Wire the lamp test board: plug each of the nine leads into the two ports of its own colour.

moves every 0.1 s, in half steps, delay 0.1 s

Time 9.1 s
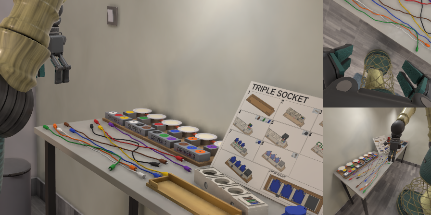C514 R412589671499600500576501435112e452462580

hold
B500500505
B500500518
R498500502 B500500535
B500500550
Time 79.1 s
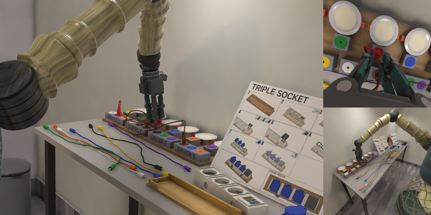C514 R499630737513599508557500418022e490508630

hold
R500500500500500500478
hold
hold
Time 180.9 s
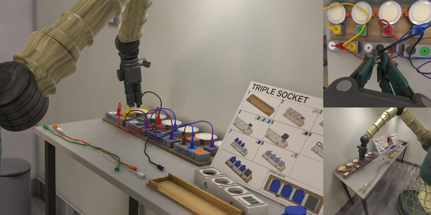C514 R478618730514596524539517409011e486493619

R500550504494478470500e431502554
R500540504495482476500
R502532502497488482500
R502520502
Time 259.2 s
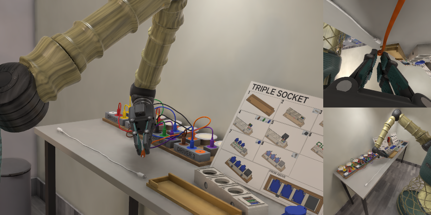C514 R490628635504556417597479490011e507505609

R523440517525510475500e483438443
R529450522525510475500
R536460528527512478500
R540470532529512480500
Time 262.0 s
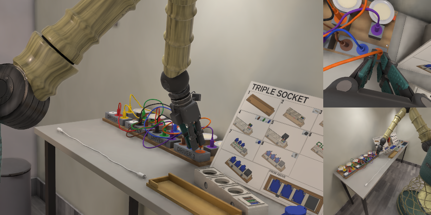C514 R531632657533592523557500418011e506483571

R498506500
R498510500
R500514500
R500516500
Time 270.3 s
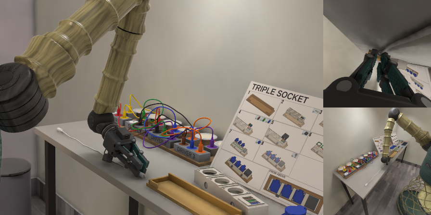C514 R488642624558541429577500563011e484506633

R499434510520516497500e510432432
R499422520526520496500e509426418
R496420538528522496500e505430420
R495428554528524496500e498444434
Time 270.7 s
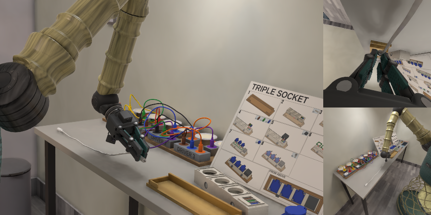C514 R488629626551550430584489554011e485492619

R492444572528524496500e492462457
R489462584530522496500e493478478
R489474590530522494500e492488494
R489480592530522494500e492494500
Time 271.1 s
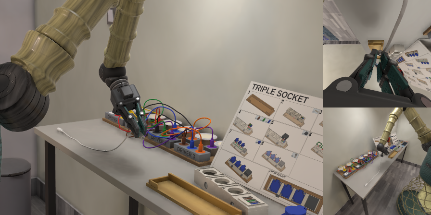C514 R486616641541564435591477535011e484484609

R487484589530522496500e492498504
R487486591530522496500e490498507
R487488589530522496500e489500511
R487492591530522496500e489502513
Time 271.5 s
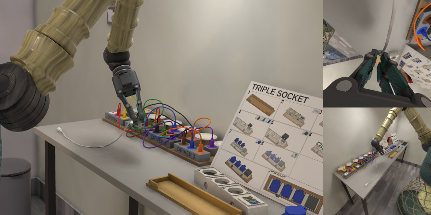C514 R483612661533576444594468512011e482483610

R487494591532522494500e487502517
R485496589532520494500e485504517
R485498589532520496500
R485498589530522496500
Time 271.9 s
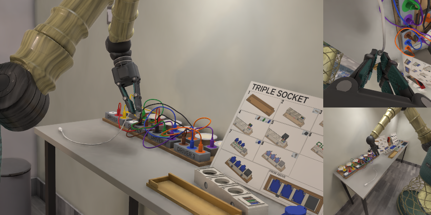C514 R480610680528586458593464489011e479483613

R485498591530522496500
R483500593532522496500e481506525
R483500591532522496500e481508525
R485502589532522494500e476508529
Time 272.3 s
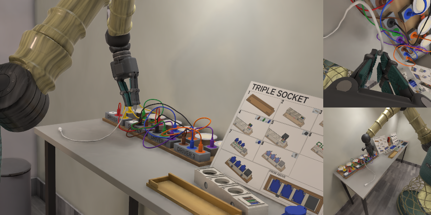C514 R477610700525593474588467466011e475485619

R485504591532522494500
R483504591532520496500
R483506591532520496500
R485510589530522494500e460514538
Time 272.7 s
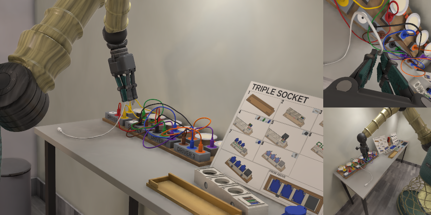C514 R473610720525596491579475445011e468487625

R487524581530522494500
R492542568532522494500
R500564540532522494500
R507576518532520496500
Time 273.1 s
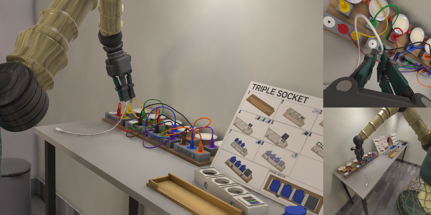C514 R471615737528596508568486428011e459490634

R508572506526516496500e454512527
R508558502518512497500e460514526
R506540500508506498500e473514520
R502524500e487510513
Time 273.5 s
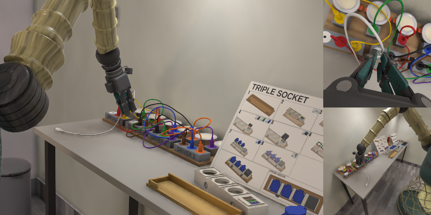C514 R472629740533592522558499418011e450493640

Re496506506
R500504500
hold
hold
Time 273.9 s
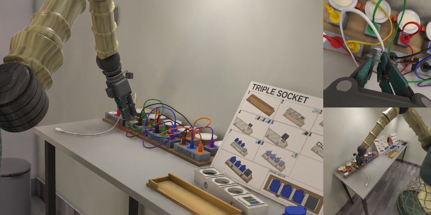C514 R473632741533592523557500418011e448495642

R498504498
R498508498
R498512500
R500516500
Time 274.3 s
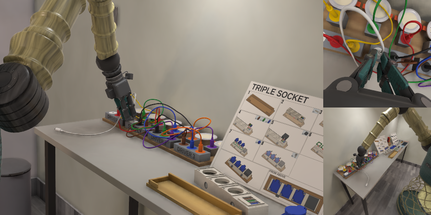C514 R473633741533592523557500418011e448495642

R500518500
R500520498
R500524498500500500500e504512508
R500526498
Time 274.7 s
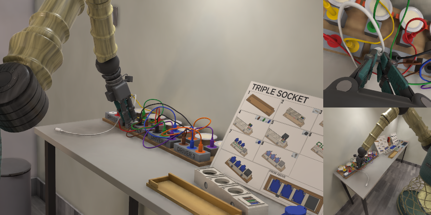C514 R473635741534591523557500418011e446496644

hold
R498520498
hold
hold
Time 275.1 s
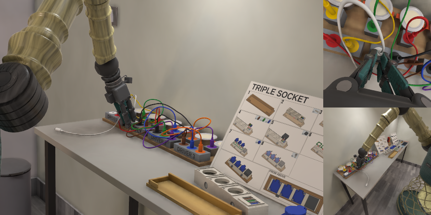C514 R473636741535591524557500418011e445497645

R500508498
R500498498
R498496498
hold
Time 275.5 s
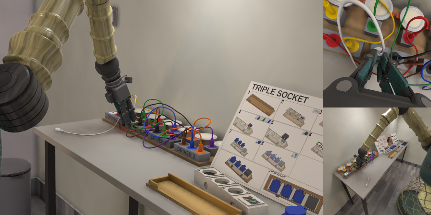C514 R473636741534591523557500418011e446497644

hold
R498498500
hold
hold
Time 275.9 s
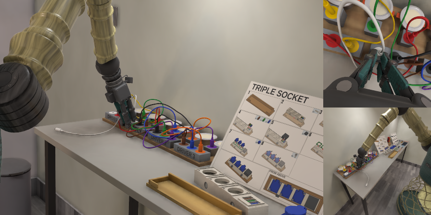C514 R473636741534591523557500418011e447497644

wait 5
R498500500500500500516
hold
hold
R502498500
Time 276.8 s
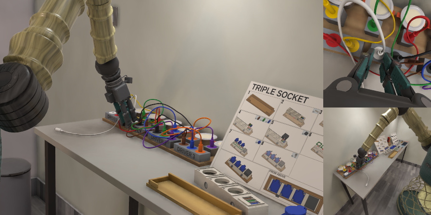C514 R472636741534591523557500418028e446497644

R502496498
R498490498
R494482496
R492468494
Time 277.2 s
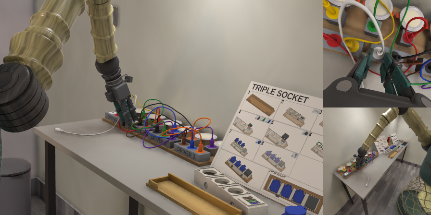C514 R472635741534591523557500418028e446496644

R490454491500502502500
R484438491500506508500
R482424491499508516500e553464449
R482412491500512526500e582468439
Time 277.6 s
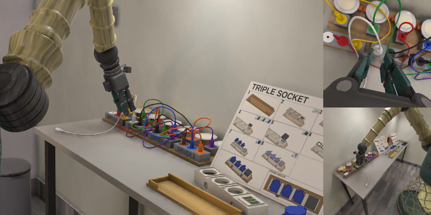C514 R470624739531593522555502416028e448490638

R486402493500518532500e590474433
R488398495500520534500e588484437
R480402497498518534500e577490442
R460416496500518536500
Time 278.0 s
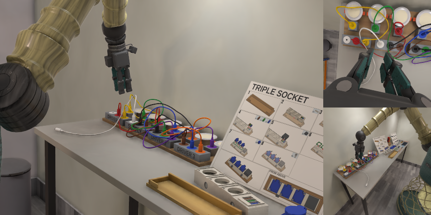C514 R467603737512597520542513410028e464484625

R438438492500520536500
R420464493498520534500
R410484495498518534500
R408502495500518536500e530514494
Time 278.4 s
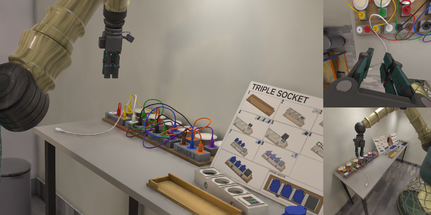C514 R452591736490598519525521405028e473482617

R410510491500520536500e534520498
R412516491500520536500e532522502
R410520493500518534500e532526504
R412526495500518534500
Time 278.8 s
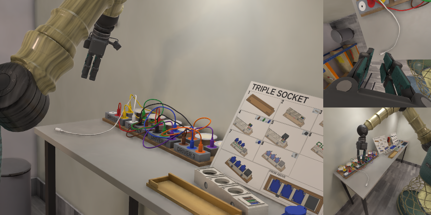C514 R434593734468592522505525403028e478485617

R416534493500518536500
R422542492500520536500
R428552492500520536500
R440566495500518536500
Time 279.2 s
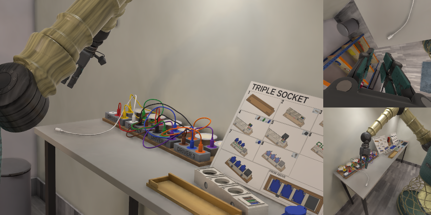C514 R416600732450582527485523404028e484492619

R456578495500518536500
R474588497502520536500
R488592497502520534500e593642511
R498592498500520534500e596658504
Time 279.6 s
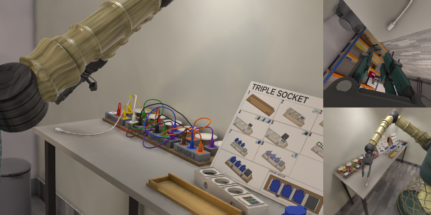C514 R408617732435567536467517407028e498511624

R506584500500518536500e589662493
R508570498500518536500
R508556498500520534500
R506536498500516526500
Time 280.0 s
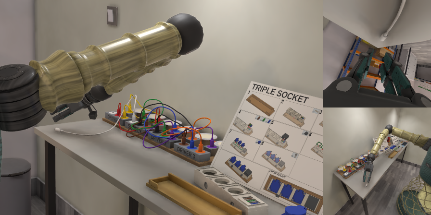C514 R409633732426550545451506413028e516543624

R504524498501512520500
hold
hold
R500500500
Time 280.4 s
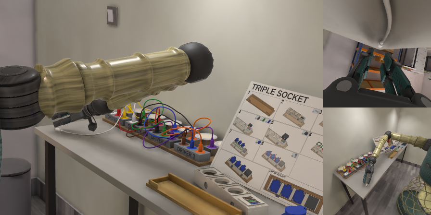C514 R410637732424541550445500417028e523562619

hold
hold
R498502500500500500491
R500508502
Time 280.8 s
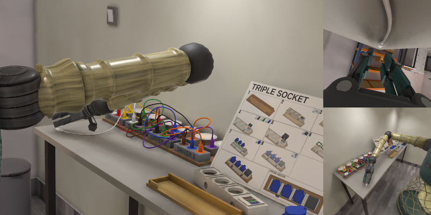C514 R410637732424541550445500417027e524563618

R502518504
R502522502
R500522500
R500518500
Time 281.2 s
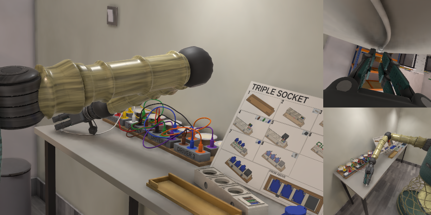C514 R410641732424541550445500416019e523565619

R500512500
hold
hold
hold
R500502500500500500491
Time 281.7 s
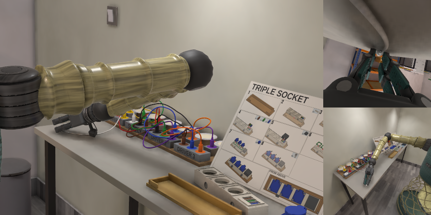C514 R410643732424541550445500417019e524568619

R498502500500500500491
R498502500500500500491
R500502500500500500494
R500502500500500500494
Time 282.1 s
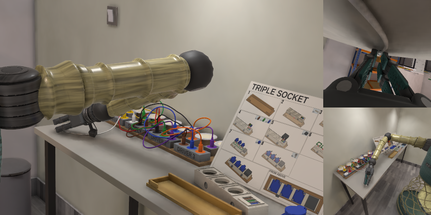C514 R410643732424541550445500416012e524568619

R500502500500500500494
hold
hold
R498498500
R498492502498498498500
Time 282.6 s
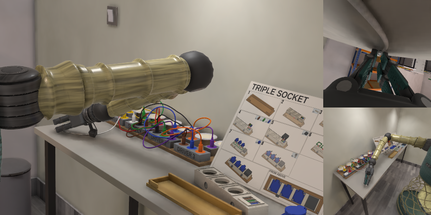C514 R411643732424540550445500416011e524569619

R498480502498496492500
R498468502501492486500
R500458504501486478500
R503452510500484470500
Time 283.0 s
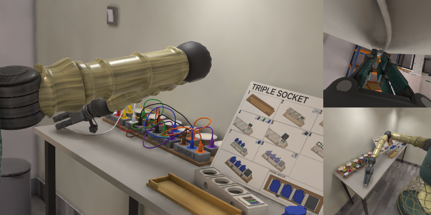C514 R410639732424544548448503415011e522560621

R511448519498482466500
R519446523498482464500e422364528
R528454530500482464500e423384524
R534464534500482464500e420404525
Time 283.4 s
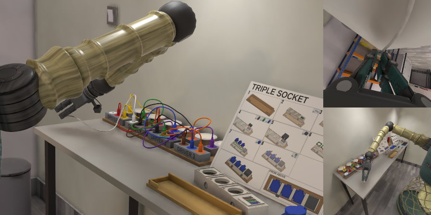C514 R412628736431561539461514409011e509532626

R536474538500482464500e422424528
R538480540500480464500e422438530
R538484540500480466500e424448530
R536488538500482466500e426458530
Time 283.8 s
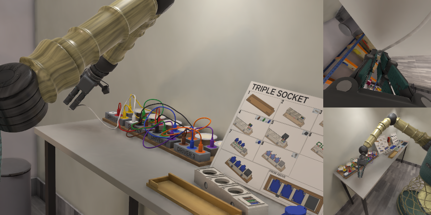C514 R420622744444577530479522405011e493515632

R536490538500482464500e428468530
R538490538500482464500
R538494538500482466500
R536496538500482466500
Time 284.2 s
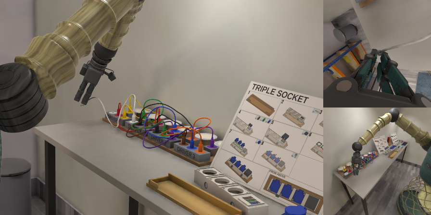C514 R428620752461589523499525403011e478508638

R536498538500482464500
R536498536502482464500
R534498536502480466500
R536500536500480466500
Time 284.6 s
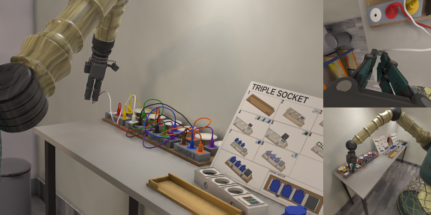C514 R436619760482596520518523404011e464506644

R536506536500482464500
R534508536502482464500
R534512534500480464500e450520529
R536520532500480466500e452524529
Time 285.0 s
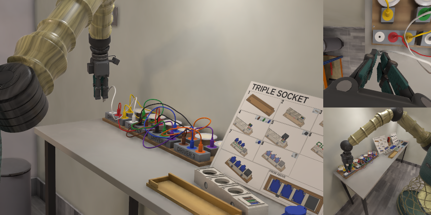C514 R444620768504598519537516408011e452508650

R527534526502482466500e450524527
R513542517502482466500e451522523
R504542506500484470500
R498536500499488478500
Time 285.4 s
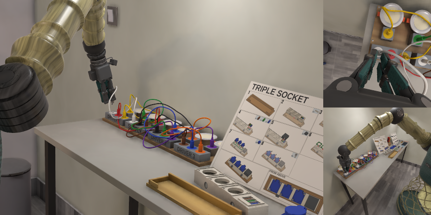C514 R450626773525594521552505415011e442513656

R498528498501494488500
R498516498
R498508498
hold
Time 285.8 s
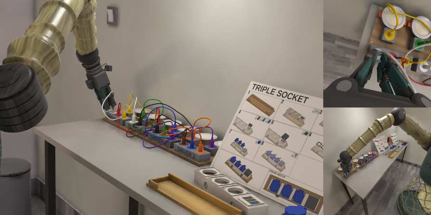C514 R450631773534591523556500417011e435515658

R498500500
hold
hold
hold
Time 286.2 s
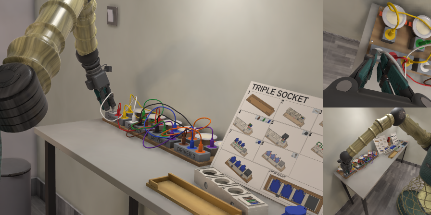C514 R450632773534591523557500418011e435515658

hold
hold
hold
R500500500
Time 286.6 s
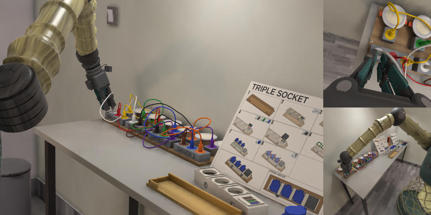C514 R450632773533591523557500418011e435515658

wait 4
R500504500
R500508500
R500512498
R498514498
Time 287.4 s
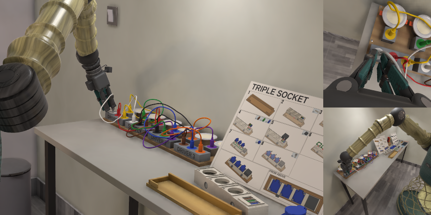C514 R450633773533591523557500417011e435516658

R498518500
R500520500
R500524498
R500526498
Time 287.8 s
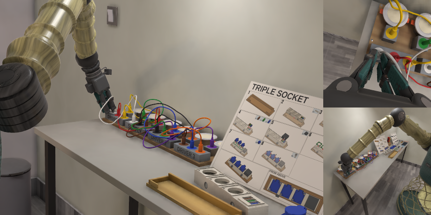C514 R450635773534591524556500417011e434517659

R500524498
hold
hold
R498508500
